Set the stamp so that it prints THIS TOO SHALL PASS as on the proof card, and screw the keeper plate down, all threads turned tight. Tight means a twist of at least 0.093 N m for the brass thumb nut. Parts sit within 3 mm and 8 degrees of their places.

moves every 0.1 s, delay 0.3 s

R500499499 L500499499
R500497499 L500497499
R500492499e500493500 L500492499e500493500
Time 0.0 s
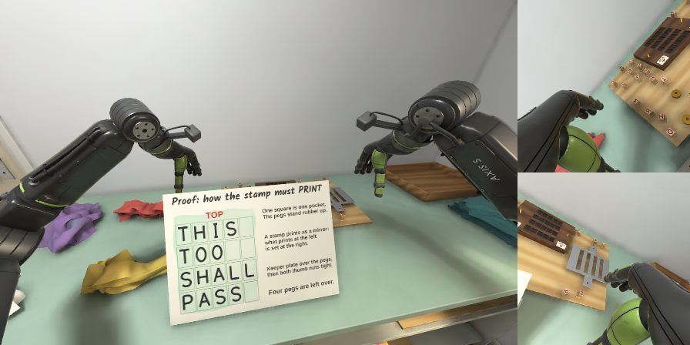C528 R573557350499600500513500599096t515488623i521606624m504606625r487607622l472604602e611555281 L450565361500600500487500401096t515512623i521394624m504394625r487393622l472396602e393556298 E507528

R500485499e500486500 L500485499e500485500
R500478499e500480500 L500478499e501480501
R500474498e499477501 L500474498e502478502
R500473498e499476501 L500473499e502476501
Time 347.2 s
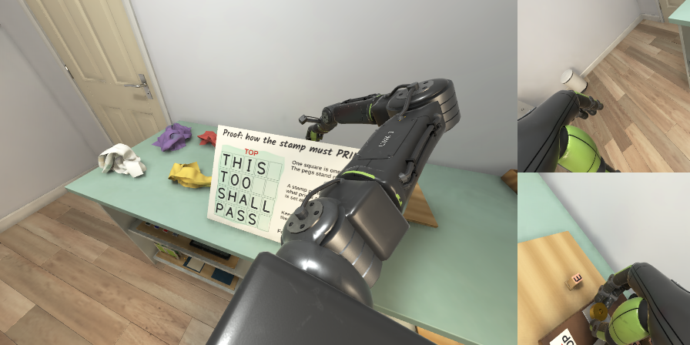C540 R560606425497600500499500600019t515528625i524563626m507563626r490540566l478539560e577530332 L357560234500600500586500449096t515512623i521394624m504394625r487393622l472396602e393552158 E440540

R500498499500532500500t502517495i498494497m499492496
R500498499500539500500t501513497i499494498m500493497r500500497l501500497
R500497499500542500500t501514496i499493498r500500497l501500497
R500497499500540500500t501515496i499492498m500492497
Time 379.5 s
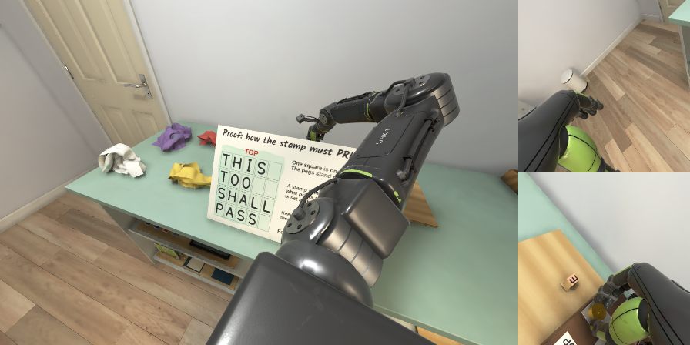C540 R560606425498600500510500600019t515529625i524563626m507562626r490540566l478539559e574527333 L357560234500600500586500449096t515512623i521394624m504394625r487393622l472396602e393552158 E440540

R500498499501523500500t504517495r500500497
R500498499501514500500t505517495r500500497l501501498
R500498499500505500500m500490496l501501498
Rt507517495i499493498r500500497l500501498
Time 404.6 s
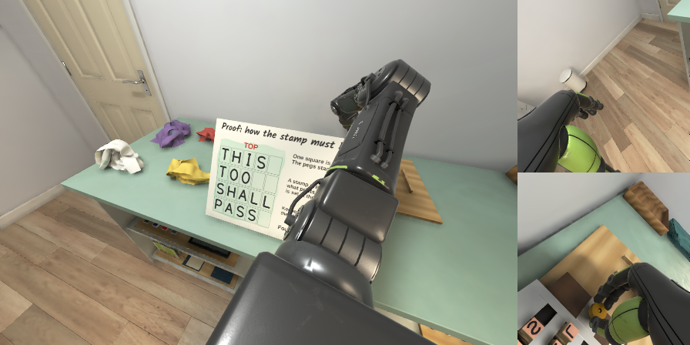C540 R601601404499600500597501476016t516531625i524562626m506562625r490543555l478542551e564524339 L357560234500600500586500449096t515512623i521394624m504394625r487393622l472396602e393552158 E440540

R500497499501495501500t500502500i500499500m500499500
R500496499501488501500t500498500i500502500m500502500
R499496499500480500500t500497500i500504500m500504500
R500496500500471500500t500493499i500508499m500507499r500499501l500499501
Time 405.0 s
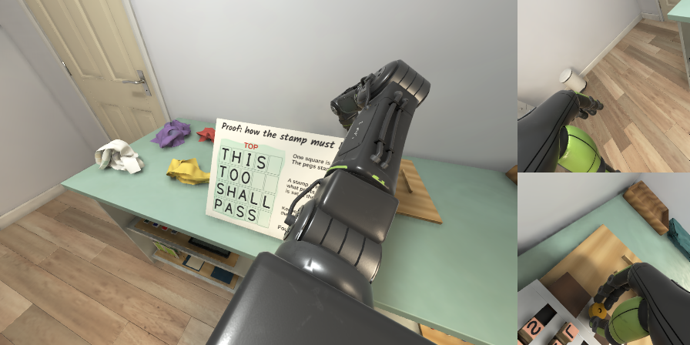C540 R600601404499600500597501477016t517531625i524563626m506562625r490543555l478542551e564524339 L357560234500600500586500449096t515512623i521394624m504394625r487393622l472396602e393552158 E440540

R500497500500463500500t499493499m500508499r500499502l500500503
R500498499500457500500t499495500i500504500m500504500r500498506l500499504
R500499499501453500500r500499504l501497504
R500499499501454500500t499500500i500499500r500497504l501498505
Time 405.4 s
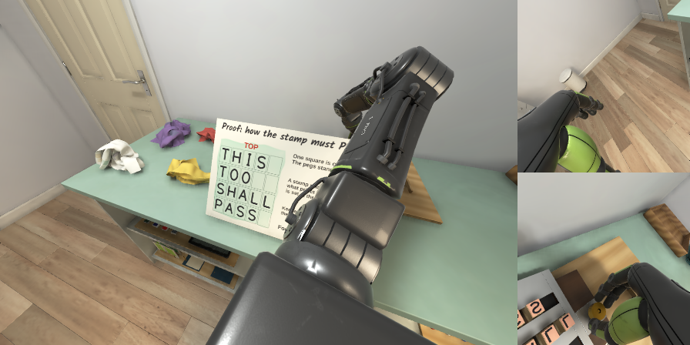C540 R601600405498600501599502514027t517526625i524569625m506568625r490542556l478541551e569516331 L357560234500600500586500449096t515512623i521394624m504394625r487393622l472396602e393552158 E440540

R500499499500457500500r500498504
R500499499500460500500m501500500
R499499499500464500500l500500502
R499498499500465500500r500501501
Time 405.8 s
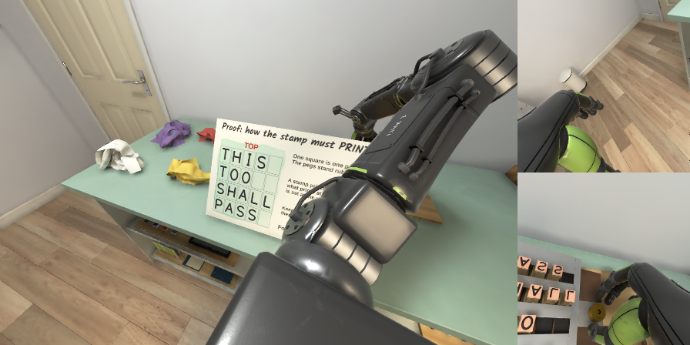C540 R601600405498600501573501568033t516522625i524571625m506571625r490540561l478539556e577515321 L357560235500600500586500449096t515512623i521394624m504394625r487393622l472396602e393552158 E440540

R500499499500465500500r500501501
R500500499501465500500r500501501
R499501499501465500500r500501501
R498501500500468499500
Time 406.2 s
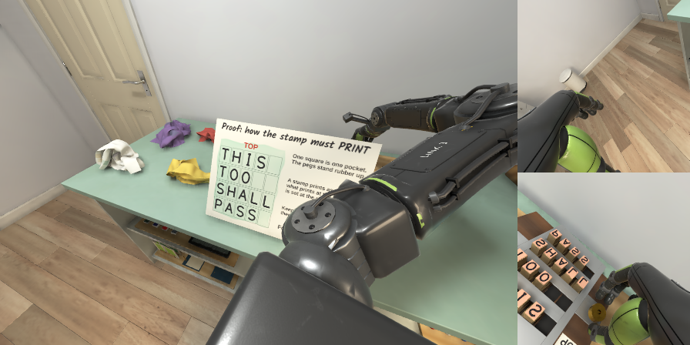C540 R601600405497600500524500597032t515523624i524570625m507571625r490539564l478539559e591529309 L357560235500600500586500449096t515512623i521394624m504394625r487393622l472396602e393552159 E440540

R498501500500474499500
R498500500500481500500
R499499499500491500500
hold
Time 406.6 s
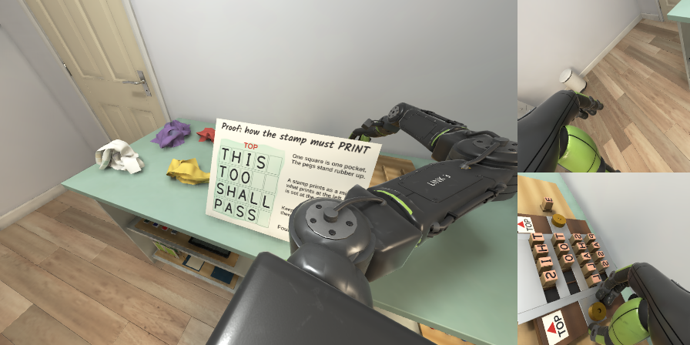C540 R601601405497600501474499597032t515523624i524570625m507571625r490540566l478539560e596548309 L357559235500600500586500449096t515512623i521394624m504394625r487393622l472396602e393552159 E440540

R499498499500500499500
hold
R499499500t500505500i500496500m500495500
R499499500500503500500
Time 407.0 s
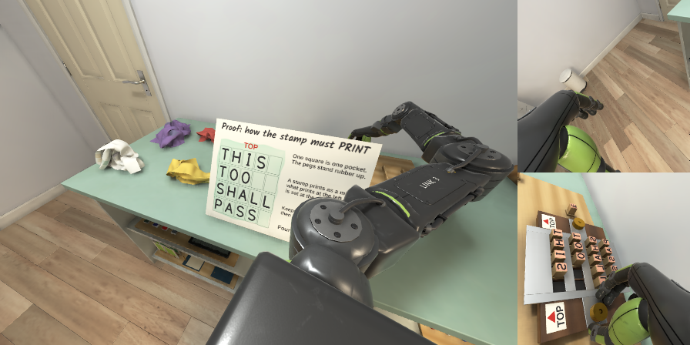C540 R601601405497600501458498591032t515523624i524570625m507571625r490540566l478539560e595551312 L357560235500600500586500449096t515512623i521394624m504394625r487393622l472396602e393552158 E440540

R499499500500506500500t500505500i500496500m500495500
R499499499500509500500t500504500i500496500m500495500
R499498499500514500500t500504500i500496500m500495500
R500498500500522499500t500501500i500496500m500495500
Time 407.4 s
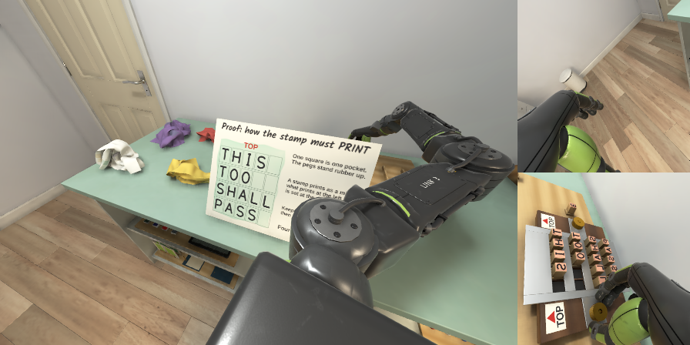C540 R601601405497600501459498591026t515526624i524567625m507567625r490540566l478539560e595551312 L357560235500600500586500449096t515512623i521394624m504394625r487393622l472396602e393552158 E440540

R499498500500529499500i499500500m500499500
R499498499500535500500t501507498i499498499m499498498l501500499
R499498499500539500500t502514496i499495498m499495497r500500497l501500497
R498498500500540500500t502518494i499492497m499492496
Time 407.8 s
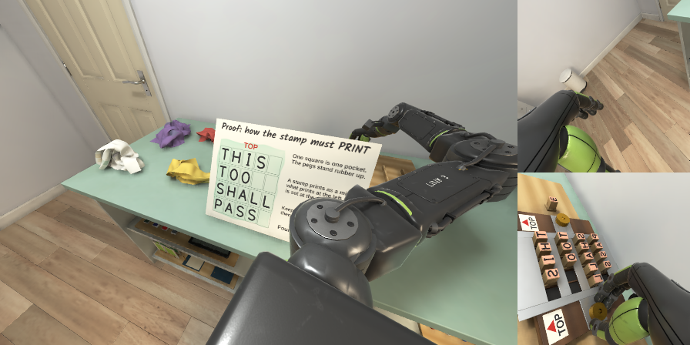C540 R601601405498600500481499598019t515529625i524563625m507562626r490540566l478539560e596546308 L357560235500600500586500449096t515512623i521394624m504394625r487393622l472396602e393552158 E440540

R498498500501540500500t502516495r500500497
R498498501501542501500i499492498m500493498r500500497l501500498
R499497501500546501500l501501498
R499497501500547500500m500494498r500500497l501501498
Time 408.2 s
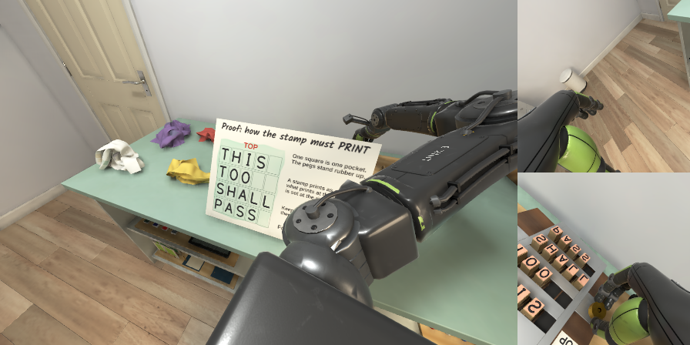C540 R601601405498600500537501593016t515531624i524563625m506561625r490540563l479539557e589525311 L357560235500600500586500449096t515512623i521394624m504394625r487393622l472396602e393552159 E440540

R499497501500547499500t502516495r500500497l500500498
R499497500500545500500
R500497499500541500500r500501497l500500498
R499497499500533500500
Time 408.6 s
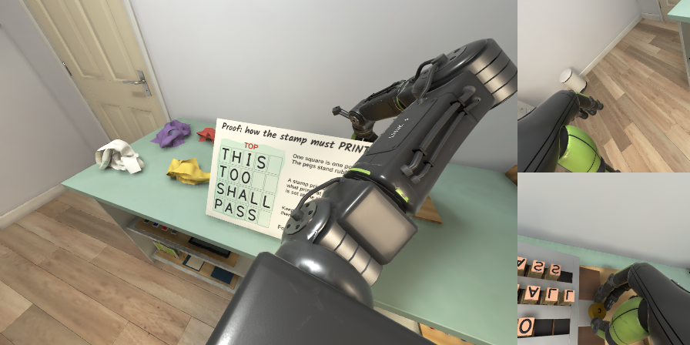C540 R601601405498600500586502551016t514531624i524563625m506561625r490540561l479540555e576516324 L357560235500600500586500449096t515512623i521394624m504394625r487393622l472396602e393552159 E440540

R499497499500525501500
R500497499500514501500t503516495r499501499l500501499
R500497499500505501500
hold
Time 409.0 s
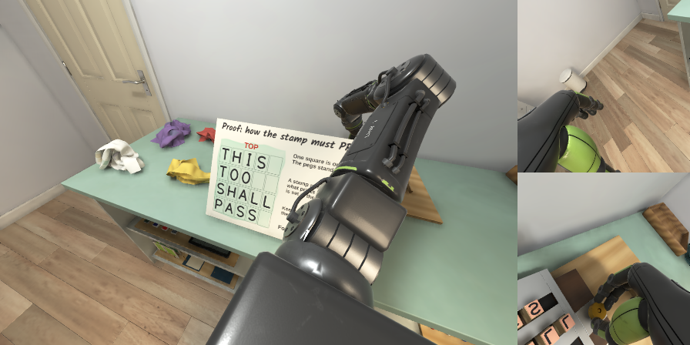C540 R601601405499600501599502489016t514531624i524563625m506561625r490541557l479540552e568524336 L357560235500600500586500449096t515512623i521394624m504394625r487393622l472396602e393552158 E440540

Rr500502499l500501499
Rt502513496i499494498m500495498r500501499
R500497499500499499500t501505499i499498499m500498499
R499497499500496499500t500499500i500501500m500501500r500499501l500499501
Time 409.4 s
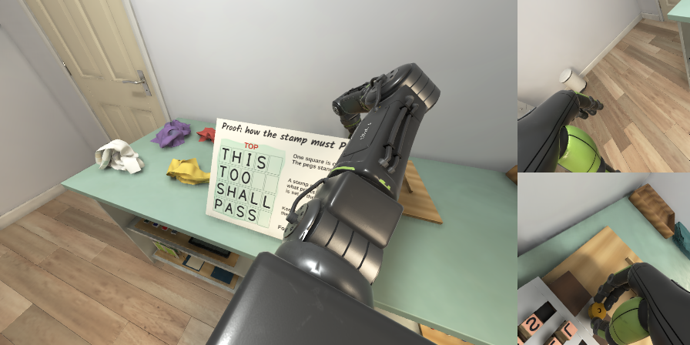C540 R601601405497600501598503481016t514531624i524563625m506561625r490543556l478541551e568526337 L357560234500600500586500449096t515512623i521394624m504394625r487393622l472396602e393552158 E440540

R499496499501489499500t500497500i500503500m500503500r500499501
R500496499501481500500t500495500i500505500m500505500
R500496499500472500500t500494500i500506500m500508500r500499504l500500502
R500497500500464500500l501499503
R500498500500457500500t500498500
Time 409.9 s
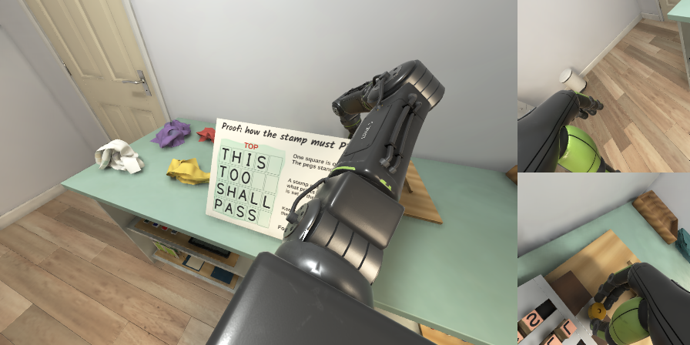C540 R601601405499600501599501489020t515529624i524565625m506563625r490542557l478541552e568523336 L357560234500600500586500449096t515512623i521394624m504394625r487393622l472396602e393552158 E440540

R499499500500453500500r500499505l501498503
R499499499500455500500l501498503
R500499499500459500500r500500504
R499499499500462501500r500500502l500500502
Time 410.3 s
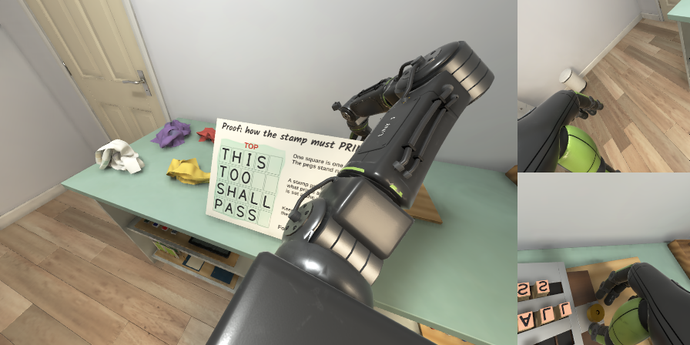C540 R601600405498600501587501549032t514523624i524570625m506570625r490541561l478540555e577516322 L357560235500600500586500449096t515512623i521394624m504394625r487393622l472396602e393552158 E440540

R499499500500464500500
R500499500500465500500r500500501
R500499499500465500500l500501501
R500499499500465499500
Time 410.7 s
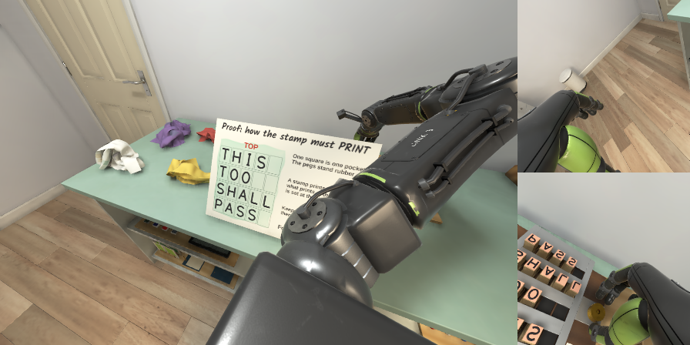C540 R601600405498600501548501588032t514523624i524570625m506571625r490540565l479538558e586522313 L357560235500600500586500449096t515512623i521394624m504394625r487393622l472396602e393552159 E440540

R499500499500465499500
R498501499500466500500
R498501499500472500500
R498501500500480499500
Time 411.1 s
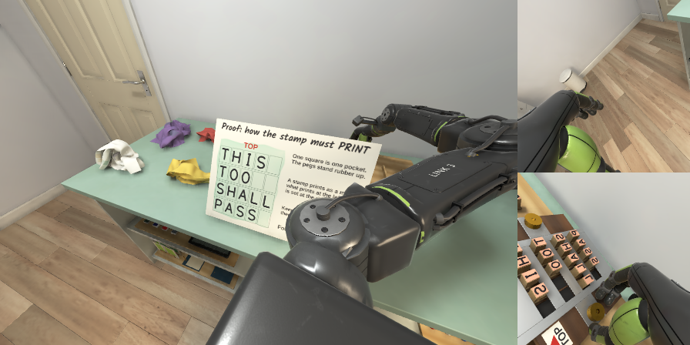C540 R601600405498600501490499600032t514523624i524571625m506571625r490540566l478539559e596545308 L357559235500600500586500449096t515512623i521394624m504394625r487393622l472396602e393552159 E440540

R499500500500489499500
hold
R499498499
hold
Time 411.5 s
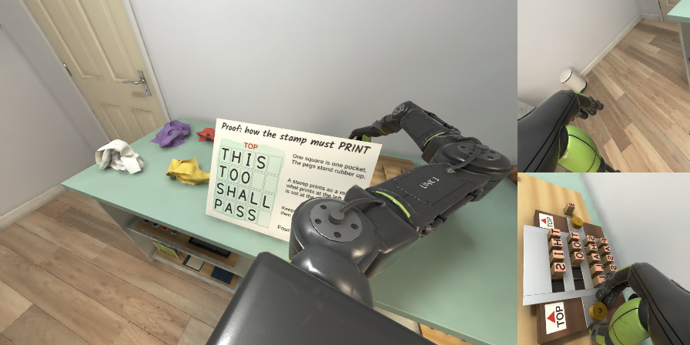C540 R601601405498600501455498589032t514523624i524571625m506571625r490540566l478539559e594552314 L357560235500600500586500449096t515512623i521394624m504394625r487393622l472396602e393552158 E440540

hold
hold
hold
R500499500
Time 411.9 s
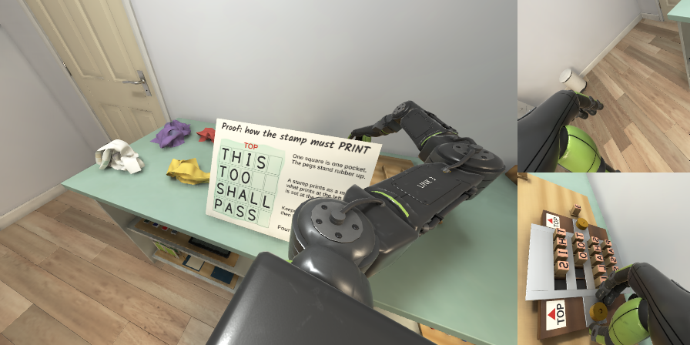C540 R601601405498600501454499589032t514523624i524571625m506571625r490540566l478539559e594552314 L357560235500600500586500449096t515512623i521394624m504394625r487393622l472396602e393552158 E440540

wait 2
Rt501501500i500499500m500499500
R498499500500501500500t501505500i500496500m500495500
R497499500500503500500
R498498500500507500500t500504500i500495500m500495500
R499498499500510500500t500504500i500495500m500495500
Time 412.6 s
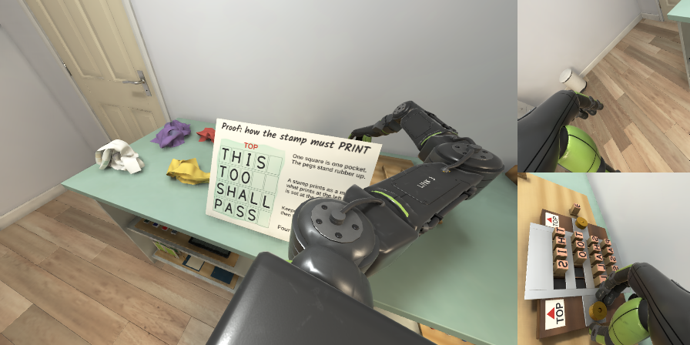C540 R601601405498600501454499589029t515525624i524569625m506569625r490540566l478539559e594552314 L357560235500600500586500449096t515512623i521394624m504394625r487393622l472396602e393552158 E440540

R499498499500516499500t500499500i500495500m500495500
R499499500500523499500i500495500m500495500
R499499499500530500500i500495500m501500500
R500498499500536500500t500502500i499500500m500499499
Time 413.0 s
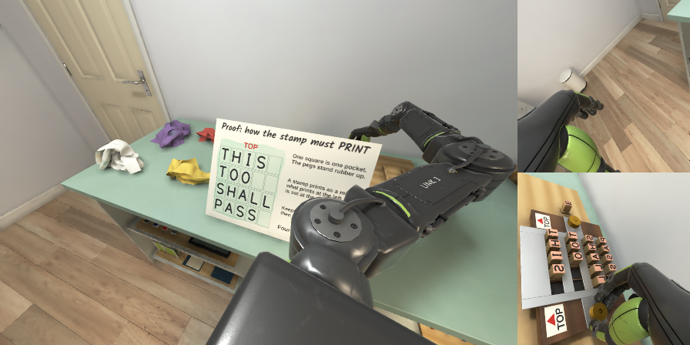C540 R601601405498600500465499594020t515528624i524564625m506564625r490540566l478539559e595551312 L357560235500600500586500449096t515512623i521394624m504394625r487393622l472396602e393552158 E440540

R500498499500539499500t501509498i499498499m500495498r500500499l501500499
R500498499501538499500t501515497i498494498m499492497r500500497l501500497
R499498499501539500500t501517495i498491497m500491496
R499498500500543501500t501515495r500500497l501500497
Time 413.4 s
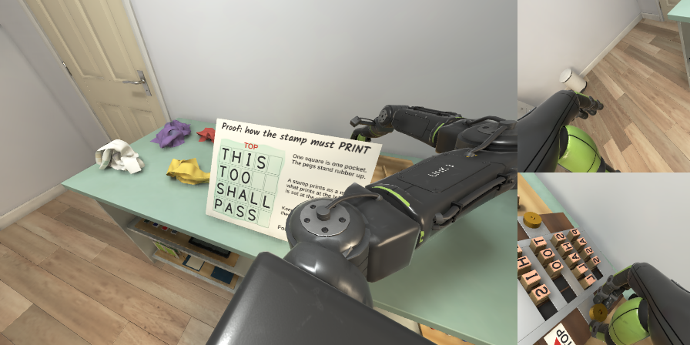C540 R601601405498600500513500599020t515528624i524562626m506563626r490540566l478539559e595539308 L357560235500600500586500449096t515512623i521394624m504394625r487393622l472396602e393552158 E440540

R499498500500545500500t501515495i498490497m500490496r500500497l501500498
R499498500501546500500l500500498
R500497500501544500500r500500497l500500498
R500497499500541500500t501516495l500500498
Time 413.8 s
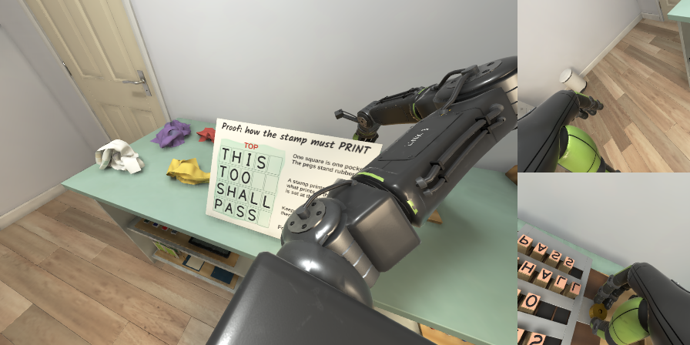C540 R601601405498600500568502573016t515530624i524561625m506562625r490540562l479539556e584520316 L357560235500600500586500449096t515512623i521394624m504394625r487393622l472396602e393552158 E440540

R499498499500535500500r500501497l500501498
R499498499500527500500
R499497499500518500500t501514496i499493497m500492497r500501498l500501499
Rt501511497i499494498m500493497l500501499
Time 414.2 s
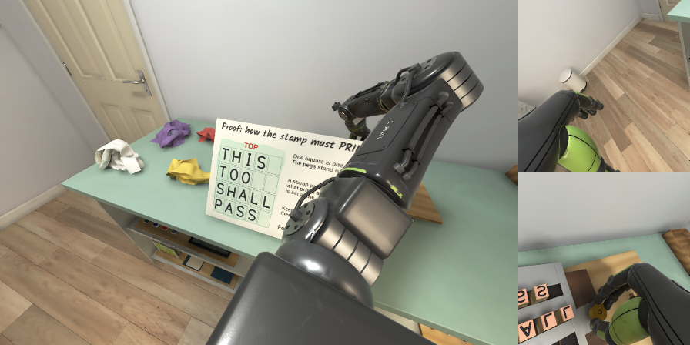C540 R601601405498600500599502517016t515530624i524560625m506561625r490540559l479539553e574521329 L357560235500600500586500449096t515512623i521394624m504394625r487393622l472396602e393552158 E440540

R499498499r499501499
Rl500501499
R499498499500500500500r499501499
R499498499500499500500t501506499i499497499m500496499
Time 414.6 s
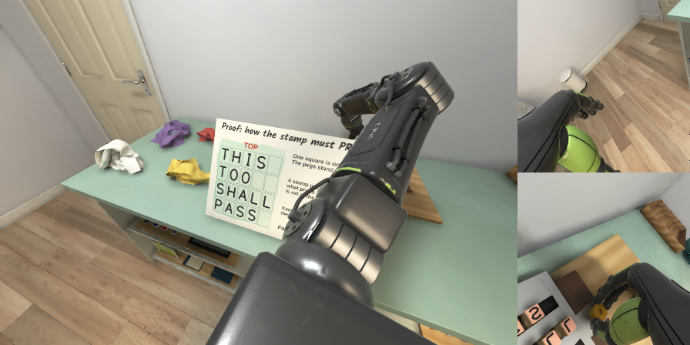C540 R601601405498600500600502495016t515530624i524561625m507562626r490541557l478541552e571525334 L357560234500600500586500449096t515512623i521394624m504394625r487393622l472396602e393552158 E440540

R499497499501498500500t500501500i500499500m500499500r501500500
R499497499501493500500t500498500i500502500m500502500l500499501
R499496499500485500500t500496500i500504500m500504500
R498496499500477500500t500493499i500509499m500509499r500499502
R498497499500468500500t500495500r499500504l500500503
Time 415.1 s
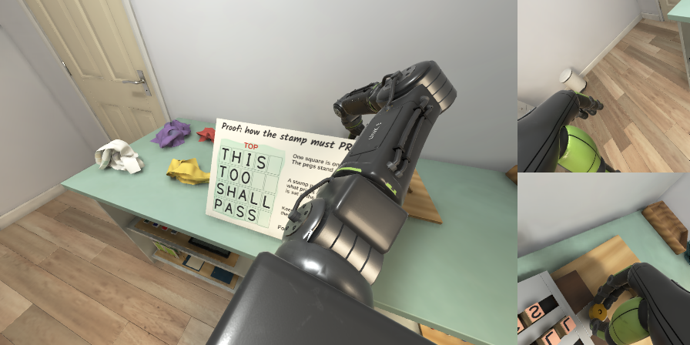C540 R601601405498600501600502501019t515528624i524562626m507563626r490542557l478541551e572523333 L357560234500600500586500449096t515512623i521394624m504394625r487393622l472396602e393552158 E440540

R499498499500461500500t500498500i500505500m500504499r499499503l501499503
R500498499500456500500r500499506l501498504
R500499499500455500500l501498503
R499499499501459500500r500500504l501499503
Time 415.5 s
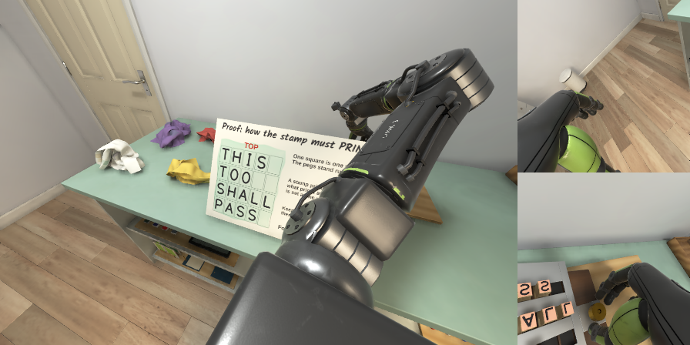C540 R601600405498600501592502538033t515523624i524570625m507571625r490541559l478541553e575519327 L357560235500600500586500449096t515512623i521394624m504394625r487393622l472396602e393552158 E440540

R499499499501463500500r500500502
R500499499500465500500r500500502l500500502
R500498500500465500500
R500499499500465500500
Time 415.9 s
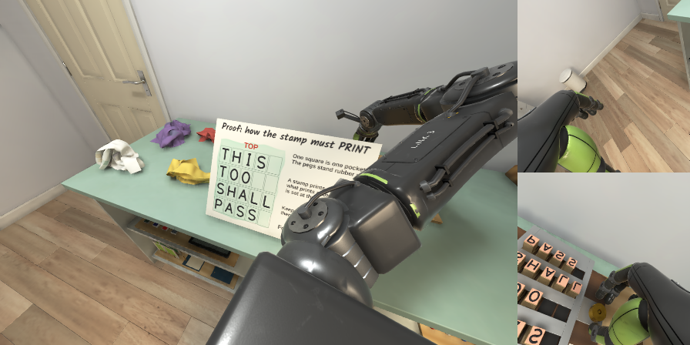C540 R601600405498600501551500586032t515523624i524571625m507571625r490540565l479538558e585521315 L357560235500600500586500449096t515512623i521394624m504394625r487393622l472396602e393552159 E440540

R499499499500464500500l500501501
R498500500500464499500
R498501500500465499500
R498501499500469500500
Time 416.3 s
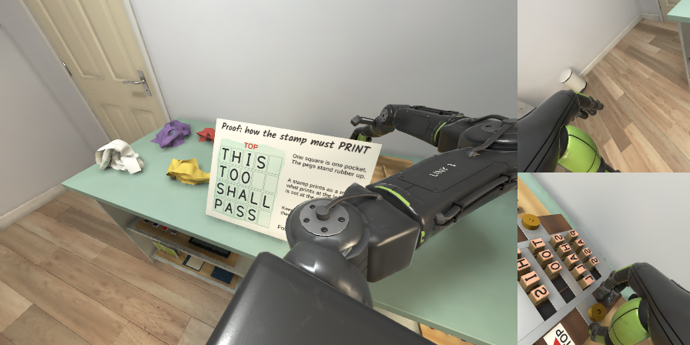C540 R601600405497600501493499600032t515523624i524571625m507571625r490540566l479539559e596543307 L357560235500600500586500449096t515512623i521394624m504394625r487393622l472396602e393552159 E440540

R499501499500476500500
R499500500500485499500
R499499499500494499500
R499498499
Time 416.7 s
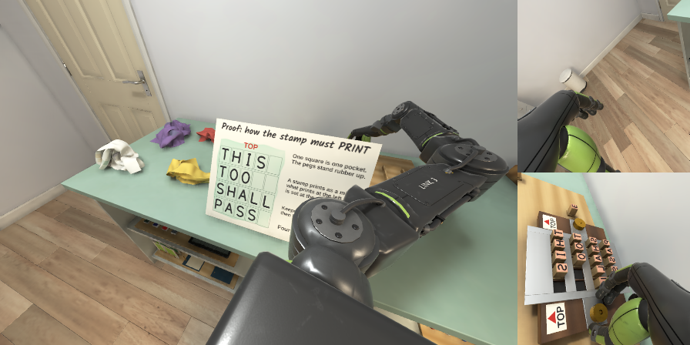C540 R601601405497600501450498586032t515523624i524571625m507571625r490540566l479539560e593554315 L357560235500600500586500449096t515512623i521394624m504394625r487393622l472396602e393552158 E440540

hold
Rt500501500i500498500m500498500
R500499500500502500500t500504500i500495500m500496500
R500499500500504500500m500496500
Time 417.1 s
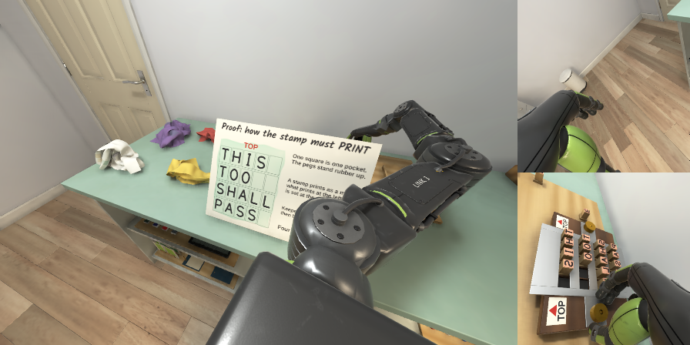C540 R601601405498600501445498583032t515523624i524571625m507571625r490540566l479539560e592554317 L357560235500600500586500449096t515512623i521394624m504394625r487393622l472396602e393552158 E440540

R500499499500507499500t500504500i500495500m500496500
R499499499500511499500t500503500i500495500m500496500
R500498499500518500500t500503500i500495500m500496500
R500498500500525500500t500503500i500495500m500496500
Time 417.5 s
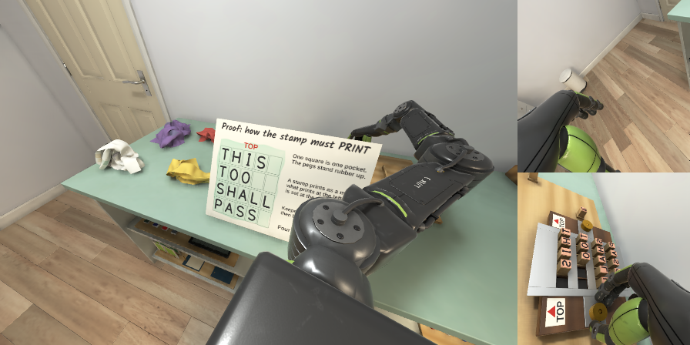C540 R601601405498600501449498586025t515527624i524566625m507567625r490540566l479539560e593554316 L357560235500600500586500449096t515512623i521394624m504394625r487393622l472396602e393552158 E440540

R499498500500533500500t500499500i499500499m500496500
R499499499500539500500t501502500i499498500m499500500
R499498499501541500500t501509498i499495499m499498499r500501498l500500498
R499498500501540500500t502515496i499491498m499494497r500500497
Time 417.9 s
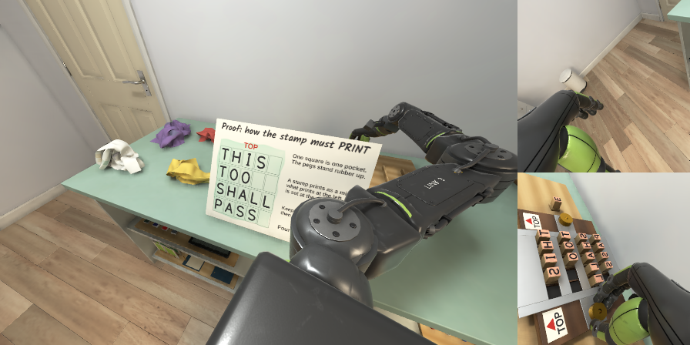C540 R601601405498600500478499598019t514528624i525562626m507563625r490540566l479539560e595550310 L357560235500600500586500449096t515512623i521394624m504394625r487393622l472396602e393552158 E440540

R499498500500542500500t502517495i498490497m500492497l501500497
R499498500500544500500t502517495i498489496m500492497r500500497
R499498500501546500500r500500497l501501497
R499498500501547501500t502517495r500500497
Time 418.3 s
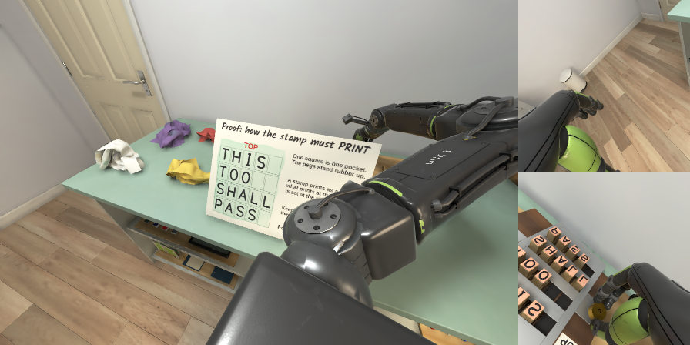C540 R601601405498600500538500592017t515530624i524562626m506562625r490540564l478539558e592531309 L357560235500600500586500449096t515512623i521394624m504394625r487393622l472396602e393552159 E440540

R500497500501545501500r500500497l500500498
R500497500500542500500i498491497r500500497l500500498
R499497499500536500500
R499498499500529500500r500501498l500501498
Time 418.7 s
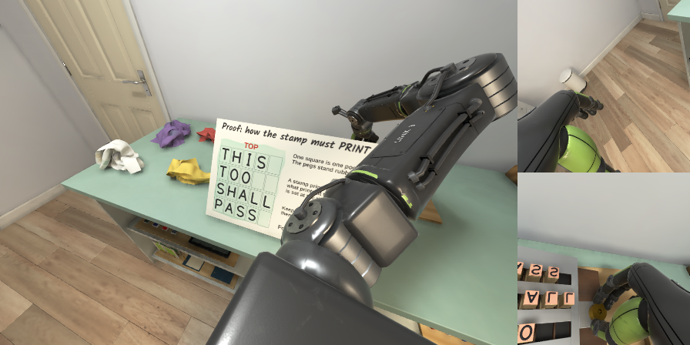C540 R601601405498600501588502547016t514529624i524560625m506561625r491540561l479540555e580520321 L357560235500600500586500449096t515512623i521394624m504394625r487393622l472396602e393552158 E440540

R499498499500519500500
R499497499500508500500
Rt504518495r499501499l500501499
hold
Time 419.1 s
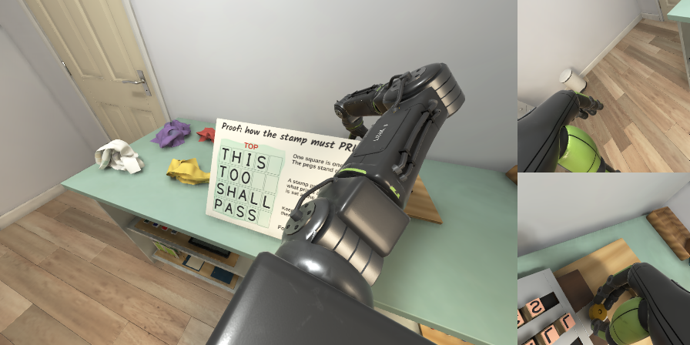C540 R601601405498600501600502499016t513530624i524560625m506562625r491541558l479541552e574525332 L357560234500600500586500449096t515512623i521394624m504394625r487393622l472396602e393552158 E440540

hold
R500498499500499500500t502510497i499495498m500496498
R500497499500496500500t500501500i500499500m500499500
R499496499500488500500t500498500i500502500m500502500r501500500
R499496500500480500500t500496500i500504500m500504500
